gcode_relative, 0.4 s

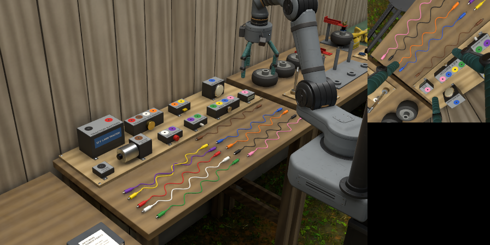R 560 -192 227, 0 0 -100, 0 100 0, 128. Base. Camera -401 1159 937, 61 -61 -50, -70 -71 1

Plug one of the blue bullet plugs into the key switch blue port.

G91 G1 X0.0 Y0.1 Z-14.0
